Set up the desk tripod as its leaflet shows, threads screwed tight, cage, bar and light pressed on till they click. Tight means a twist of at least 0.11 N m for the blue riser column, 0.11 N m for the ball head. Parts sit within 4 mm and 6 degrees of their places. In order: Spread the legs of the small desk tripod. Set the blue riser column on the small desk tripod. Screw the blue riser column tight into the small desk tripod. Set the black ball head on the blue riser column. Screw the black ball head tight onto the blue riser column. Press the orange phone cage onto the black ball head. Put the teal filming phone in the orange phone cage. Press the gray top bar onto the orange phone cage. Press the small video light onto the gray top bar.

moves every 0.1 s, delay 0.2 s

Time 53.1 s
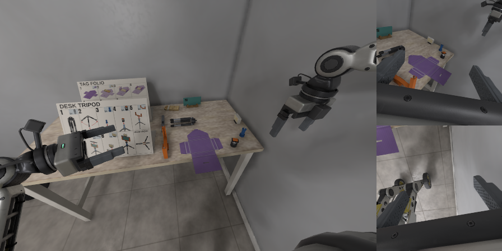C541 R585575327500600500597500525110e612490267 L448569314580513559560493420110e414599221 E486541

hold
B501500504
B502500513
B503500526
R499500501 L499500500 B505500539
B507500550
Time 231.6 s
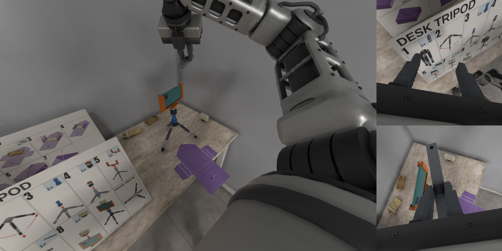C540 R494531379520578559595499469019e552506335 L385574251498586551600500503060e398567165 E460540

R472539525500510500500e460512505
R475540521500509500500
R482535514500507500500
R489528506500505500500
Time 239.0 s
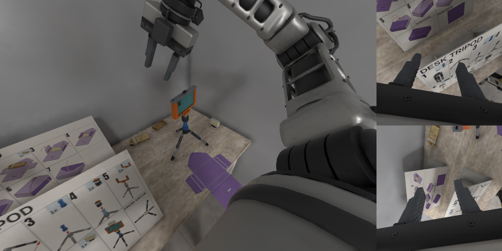C540 R479528343457589517585546473050e566514334 L386564250498586551600500503060e394559164 E460540

R519510551502493494500
R520512550503492494500
R521514549504492493500e497501501
R522517548504491493500e495500502
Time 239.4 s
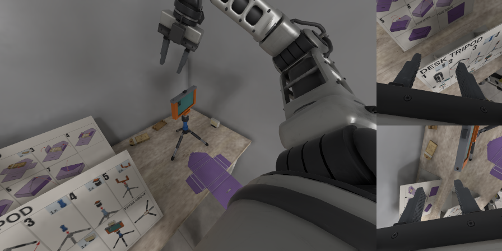C540 R488532368464592515591538486050e566517335 L386564250498586551600500503060e394559164 E460540

R523518547504491493500
R525522545505490492500
R526524544506489492500
R526526542507489492500
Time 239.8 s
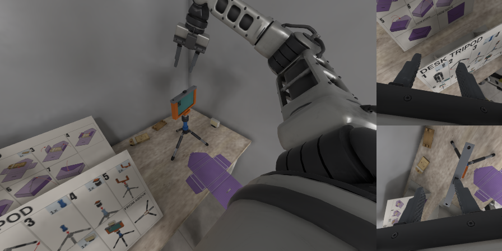C540 R497539386471595515596529498050e563518336 L386564250498586551600500503060e394559164 E460540

R527530539508489492500
R528533535508488492500
R530535532508487492500
R530538527509487492500e508511500
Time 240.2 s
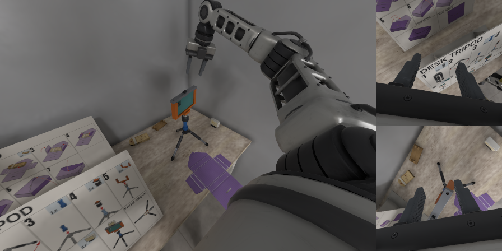C540 R509552404479596520597517517050e561522338 L386564250498586551600500503060e394559164 E460540

R529541523510488493500e514512498
R529543518509488494500
R529544514509488494500
R527545509509489495500
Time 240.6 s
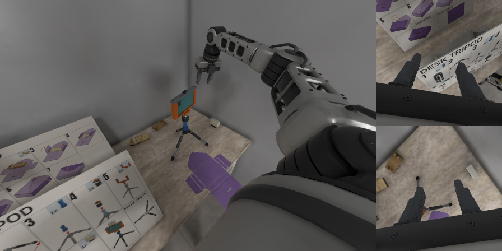C540 R523572416486594531592501539050e566528337 L386564250498586551600500503060e395560164 E460540

R526546505509489496500
R525547500508490497500
R524547497508491497500
R522548494507492498500
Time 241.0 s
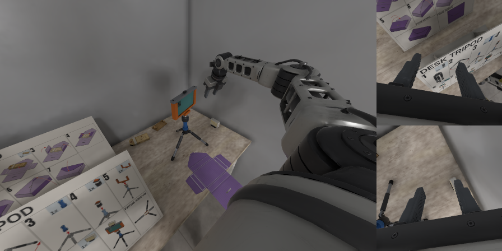C540 R535592419486590540584489553050e575535333 L386564250498586551600500503060e394560164 E460540

R521548491506492498500
R519548489506492499500
R517546489506493499500
R511538493506494499500
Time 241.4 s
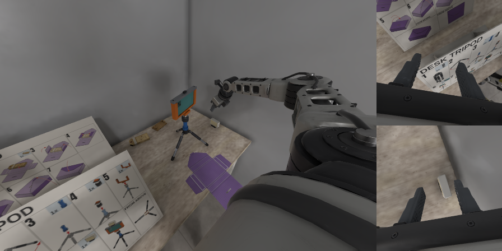C540 R544614415483586548576481562050e582540328 L386564250498586551600500503060e394559164 E460540

R505528497505495499500e496505503
R502514500e496502503
R501503501501499500500
hold
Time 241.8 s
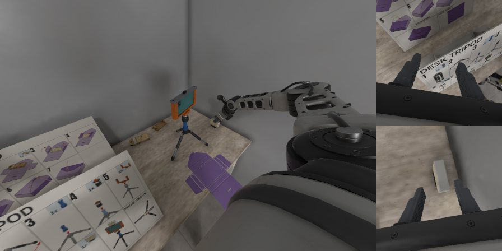C540 R548626413481583552572476565050e582542328 L386564250498586551600500503060e394559164 E460540

hold
R497509506
R495520513
R494526517
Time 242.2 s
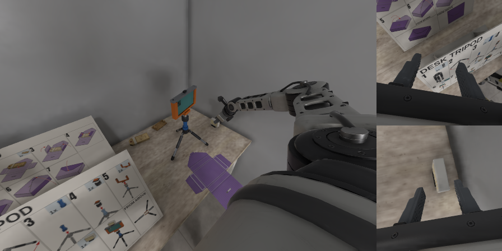C540 R548626414480583552572476565050e581543329 L386564250498586551600500503060e394559165 E460540

R494526517
R495521514
R497515509
R499508505500500500500
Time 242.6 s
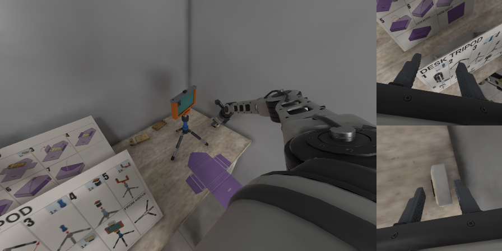C540 R545637421480583552572476566050e568554332 L386564250498586551600500503060e394559164 E460540

hold
hold
hold
hold
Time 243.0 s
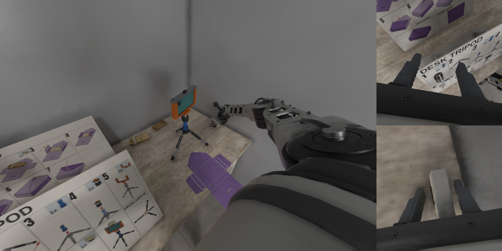C540 R544640423480583552572476566050e565557333 L386564250498586551600500503060e394559164 E460540

R500500500500500500460
R500500500500500500460
R500500500500500500460
hold
hold
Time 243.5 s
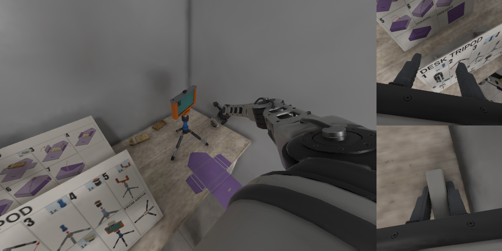C540 R544640423480583552572476566021e565557333 L386564250498586551600500503060e394559164 E460540

hold
R500494500
R500489500
R500487500
R500490500
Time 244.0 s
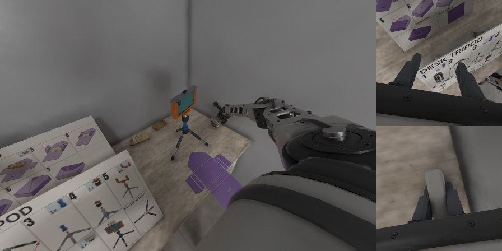C540 R544637423480583552572476566021e566555333 L386564250498586551600500503060e394559164 E460540

R500494500
hold
hold
hold
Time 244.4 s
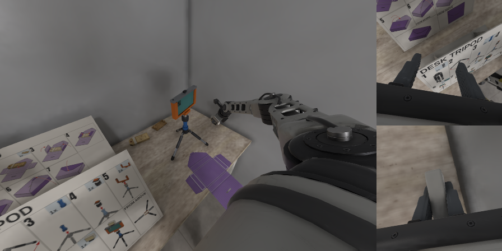C540 R544635422480583552572476566021e568553333 L386564250498586551600500503060e394559164 E460540

B501500505
B503500516
B506500527
R498500501 B506500527
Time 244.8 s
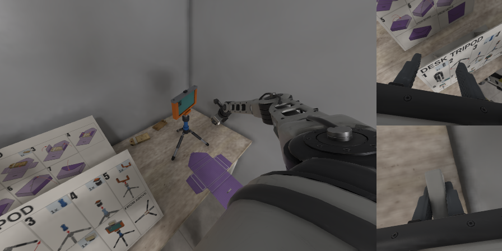C540 R544635422480583552571476566021e570553332 L386564250498586551600500503060e394559165 E460540

B503500515
R502500500
R503499499
hold
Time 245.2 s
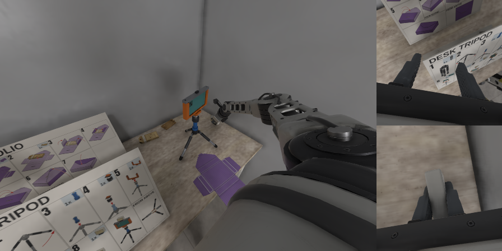C540 R544635423480583552572476566021e568553333 L386564250498586551600500503060e394559164 E460540

hold
hold
hold
R497489501500495500500
R494477502499491501500
